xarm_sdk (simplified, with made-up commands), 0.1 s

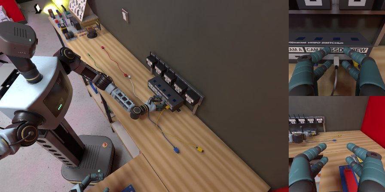R 396 -363 1075, 83 52 -21, 53 -85 0, 44, tips 19 -30 131, 19 30 131, -19 29 131, -19 -30 131. L 650 212 905, 76 62 -21, 63 -77 0, 25, tips 19 21 131, 19 -21 131, -19 -20 131, -19 20 131. Base. Camera 580 -488 1852, -5 62 -79, 100 7 0
right.set_servo_cartesian([395.6, -362.9, 1074.6, 179.3, -77.9, 32.8])
right.set_gripper_position(334)
right.move_thumb(18.6, -30.5, 131.2)
right.move_index(18.6, 29.6, 130.8)
right.move_middle(-18.6, 29.5, 131.0)
right.move_ring(-18.6, -29.6, 131.2)
left.set_servo_cartesian([649.6, 212.3, 904.6, -179.2, -78.0, 38.5])
left.set_gripper_position(192)
left.move_thumb(18.6, 20.7, 131.2)
left.move_index(18.6, -20.7, 131.1)
left.move_middle(-18.6, -20.3, 131.2)
left.move_ring(-18.6, 20.3, 131.2)
base.move(0.0, 0.0, 0.0)

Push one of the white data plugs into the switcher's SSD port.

right.set_servo_cartesian([395.6, -362.9, 1074.6, 179.3, -77.8, 32.8])
right.set_gripper_position(333)
right.move_thumb(18.6, -30.8, 131.2)
right.move_index(18.6, 29.2, 130.6)
right.move_middle(-18.6, 29.2, 130.8)
right.move_ring(-18.6, -29.9, 131.3)
left.set_servo_cartesian([652.4, 214.4, 903.0, -179.3, -78.0, 38.6])
left.set_gripper_position(90)
left.move_thumb(18.6, 15.9, 131.2)
left.move_index(18.6, -12.6, 131.1)
left.move_middle(-18.6, -15.4, 131.2)
left.move_ring(-18.6, 15.4, 131.2)
base.move(0.0, 0.1, 0.0)
